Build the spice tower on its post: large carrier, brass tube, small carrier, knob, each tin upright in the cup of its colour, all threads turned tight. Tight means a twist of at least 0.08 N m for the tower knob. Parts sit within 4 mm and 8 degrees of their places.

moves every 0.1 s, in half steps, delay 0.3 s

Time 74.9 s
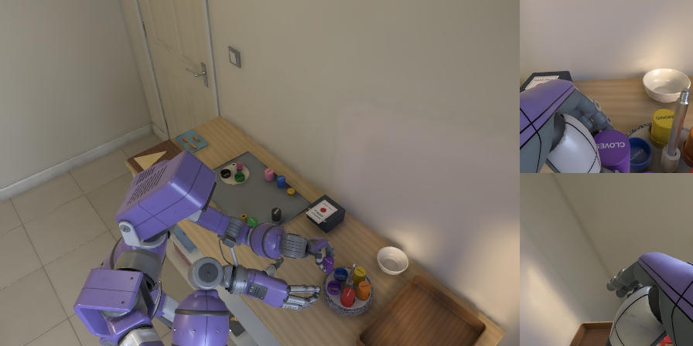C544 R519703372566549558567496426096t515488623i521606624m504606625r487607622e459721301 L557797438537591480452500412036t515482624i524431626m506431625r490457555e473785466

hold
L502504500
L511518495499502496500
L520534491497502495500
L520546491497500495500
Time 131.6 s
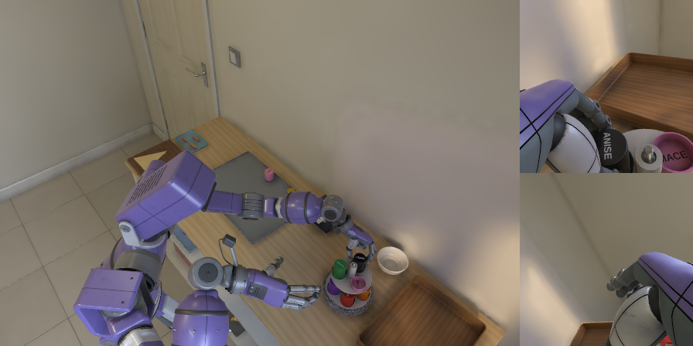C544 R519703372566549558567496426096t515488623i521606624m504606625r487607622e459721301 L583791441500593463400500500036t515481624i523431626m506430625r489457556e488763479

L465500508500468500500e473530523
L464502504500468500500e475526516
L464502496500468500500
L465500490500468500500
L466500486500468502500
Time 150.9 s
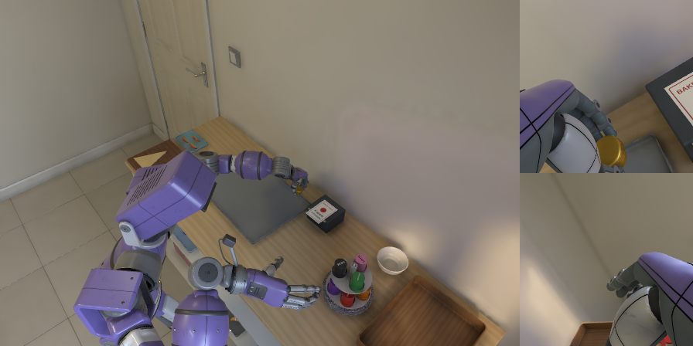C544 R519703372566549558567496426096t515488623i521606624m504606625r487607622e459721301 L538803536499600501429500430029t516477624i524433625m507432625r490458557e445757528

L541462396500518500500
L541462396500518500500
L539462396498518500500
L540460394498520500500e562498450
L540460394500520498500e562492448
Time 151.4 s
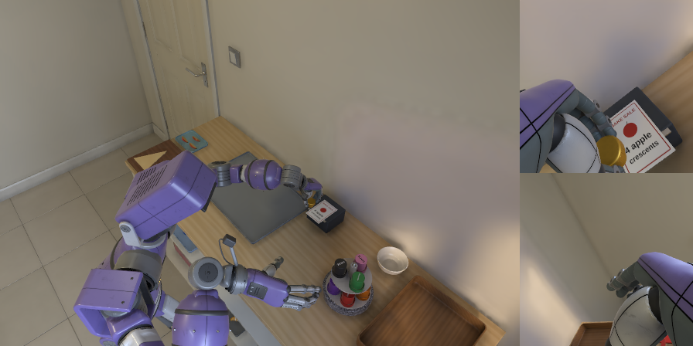C544 R519703372566549558567496426096t515488623i521606624m504606625r487607622e459721301 L548793509499600501418500443029t516477624i523433625m506433625r490457556e458762519

L539462398500518498500
L537464397500518500500
L539462396500520500500
L540460394500520500500
L541460396500518498500
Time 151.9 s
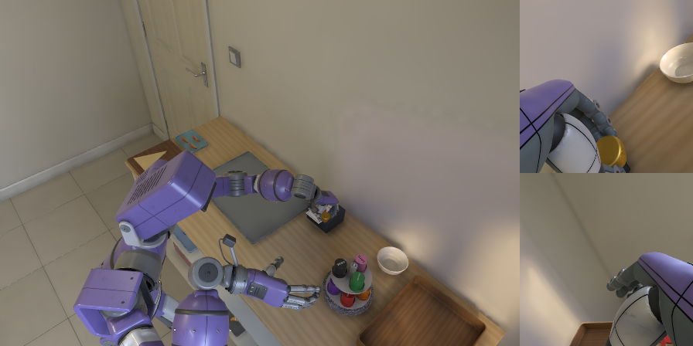C544 R519703372566549558567496426096t515488623i521606624m504606625r487607622e459721301 L558783482500600501410500457029t516477624i523433625m506433625r490457556e474762506

L539462396500518498500
L537468398498518500500
L535480405500518500500t500486497r500499499
L528504428500514498500
L517526453500508498500
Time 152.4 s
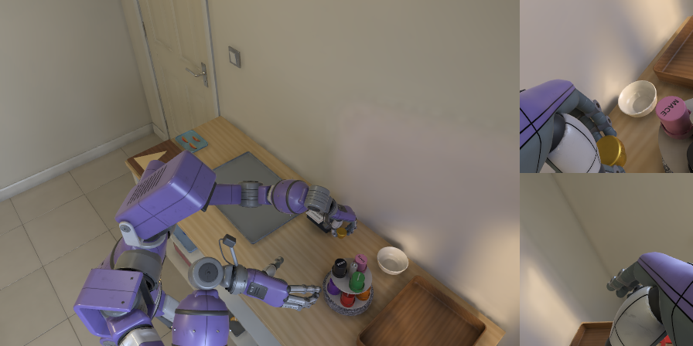C544 R519703372566549558567496426096t515488623i521606624m504606625r487607622e459721301 L568773455500600501404500473029t516477624i523433625m506433625r490457556e488757487

L507526480
L502512493
hold
hold
L502502483
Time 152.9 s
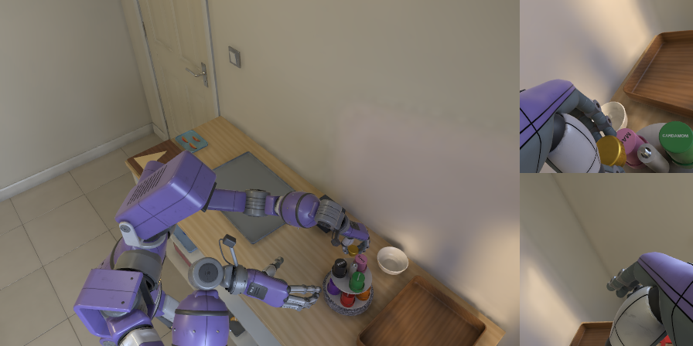C544 R519703372566549558567496426096t515488623i521606624m504606625r487607622e459721301 L574775439500600501402500483029t515477624i523433625m506433625r489456555e493755475

L506504466500502500500
L507508461
L504510474
L501512487
L501512496
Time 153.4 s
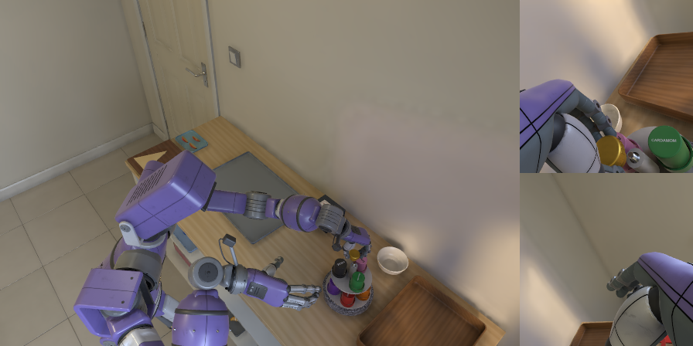C544 R519703372566549558567496426096t515488623i521606624m504606625r487607622e459721301 L575776434500600501401500483029t515477624i523433625m506433625r489456555e494754471

L500510500e499498504
L500510500e499498506
L500506500
L500508500
hold
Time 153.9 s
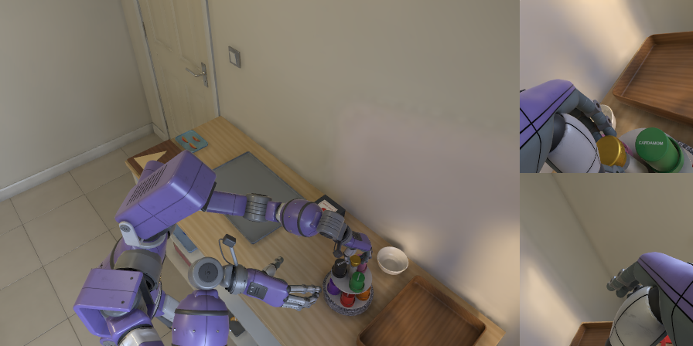C544 R519703372566549558567496426096t515488623i521606624m504606625r487607622e459721301 L576778432500600501401500483029t515477624i523433625m506433625r489456555e494755470

hold
hold
L500502500500514500500
L500502500500528500500
L500502500500536500500
L500502500500538500500
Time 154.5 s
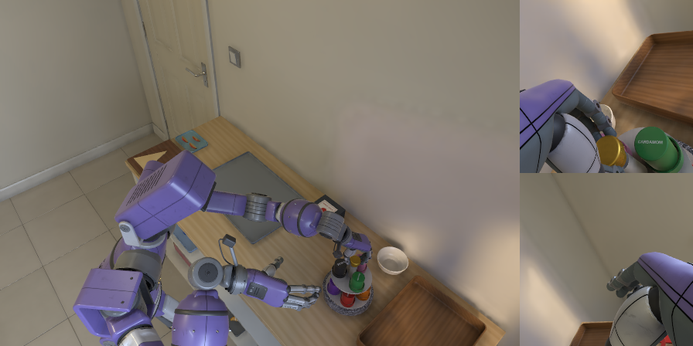C544 R519703372566549558567496426096t515488623i521606624m504606625r487607622e459721301 L576779432500600501401500484029t515477624i523433625m506433625r489456555e494755471

L500502500500538500500
L500502500500538500500
L500502500500538500500
L498500500500538500500
L498498500500538500500
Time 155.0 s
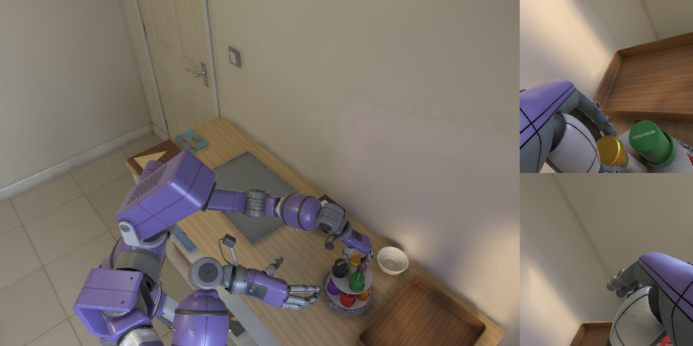C544 R519703372566549558567496426096t515488623i521606624m504606625r487607622e459721301 L576779432500600501402500519029t515477624i523433625m506433625r489456555e492755476

L500496500500536500500
L500494500500536500500
L500492500500536500500
L500492500498524499500
hold
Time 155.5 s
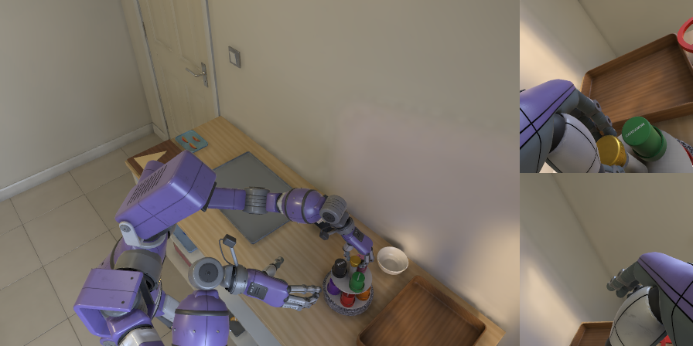C544 R519703372566549558567496426096t515488623i521606624m504606625r487607622e459721301 L575779432500600501412500547029t515477624i523433625m506432625r489456555e493754478

hold
hold
L496494501t499490498i499505499m500505499
L493494504502500501500t500496500i500502500m500502500
L491496504t500501500i500499500m500500499
L489498505500500502500t501503500m500500499
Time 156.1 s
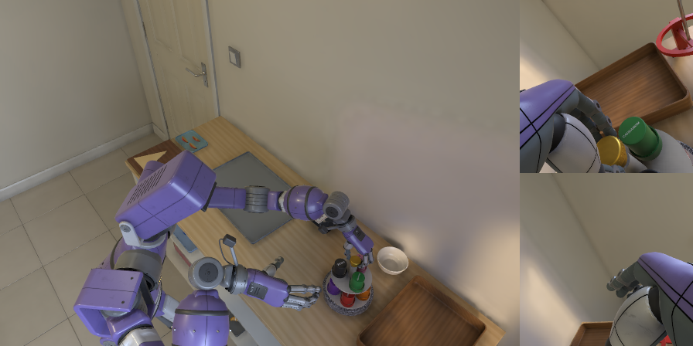C544 R519703372566549558567496426096t515488623i521606624m504606625r487607622e459721301 L575779432501600500419501559029t515476624i523432625m506432626r489456555e493753478

L486500503t500504500i500500499m500500499
L484502502t500504500i500500499m500501499
L479502499t500506500i499497499m500498498r500501502
L473502498t500510500i499490500m501494498r500502505
L467504498t500514500i499483499m501490497r501503506
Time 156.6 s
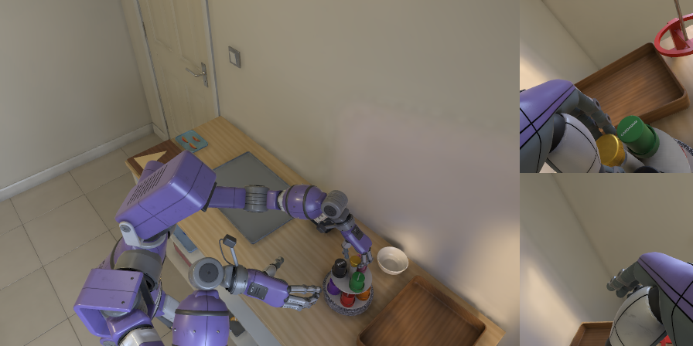C544 R520703372566549558567496426096t515488623i521606624m504606625r487607622e459721301 L574778433501600500419500559037t515479624i524428626m506425627r489456555e492753479

L462502497t500510500i500487500m501492498r501502507
L460504503i500494500m501496498r500501505
L462502511i501500500r500500504
L469504524m500503500
L480502536i500501500m499505500
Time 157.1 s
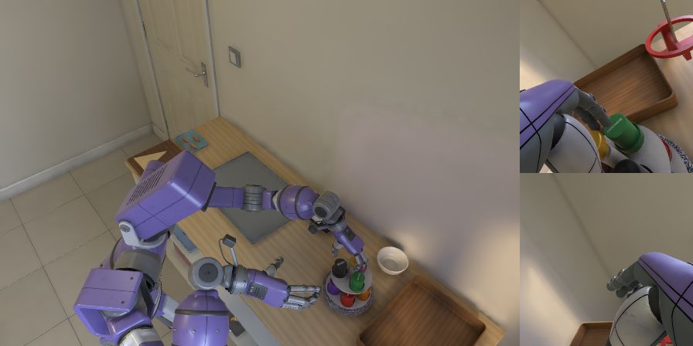C544 R519703372566549558567496426096t515488623i521606624m504606625r487607622e459721301 L565778432501600500419500559069t515493625i523411625m507407624r490460564e489757484

L495502548m498506501
L513502554m497506501
L533504552m496502501
L544506537m497499501
L545504518m498498501
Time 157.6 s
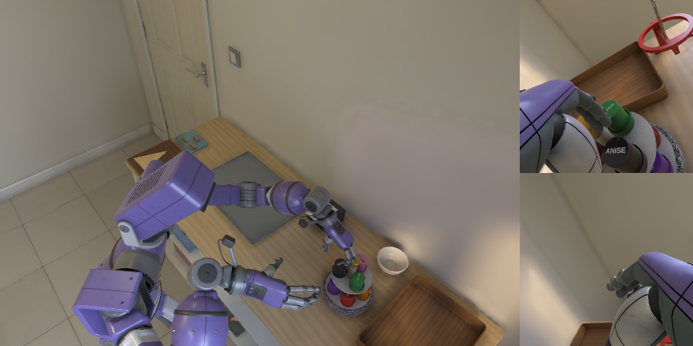C544 R519703372566548558567496426096t515488623i521606624m504606625r487607622e459721301 L561778440501600500420500560065t515494624i524413625m508415624r490460566e485759491

L543502500i500496500m500499501
L534502479m501499500
L522502464i501494500
L505500452i502494500
L489500445
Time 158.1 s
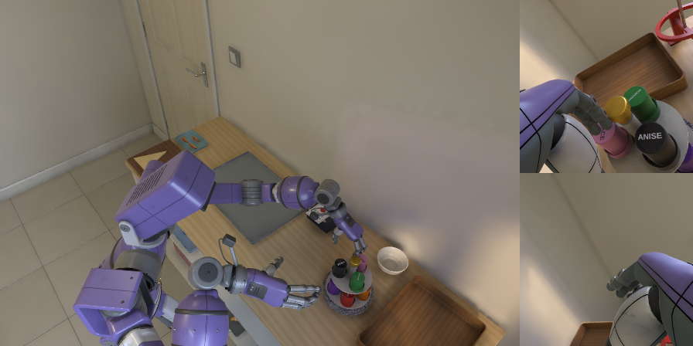C544 R519703372566549558567496426096t515488623i521606624m504606625r487607622e459721301 L570778445500600500419500559064t515494625i523416625m505413626r490460566e488755489

L469500450e497510497
L461500464i502503500
L455502482i500503500
L457502500m501508500
L464502521i499502500m500510500
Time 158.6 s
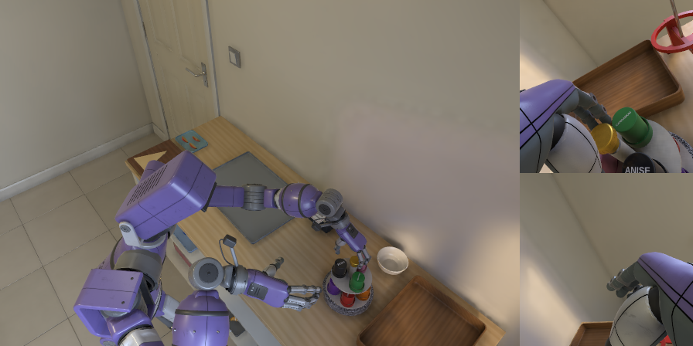C544 R520703372566549558567496426096t515488623i521606624m504606625r487607622e459721301 L569778434500600501419500559070t515494625i524410625m506407625r490459566e490755483

L480502536m499510500
L497502548m498507500
L513502553
L530504548
L539504536m498497500
